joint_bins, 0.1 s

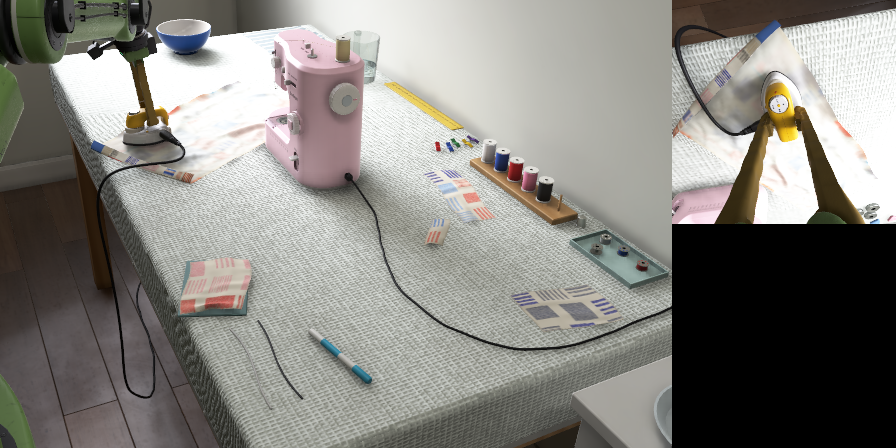R joints -64 74 106 -6 85 -118, 520 933 63, 12 4 -99, -6 100 3, 30. Torso joints 233. Camera 174 -640 753, 39 76 -52, 90 -44 2

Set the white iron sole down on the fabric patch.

128 124 127 128 128 128 2 128
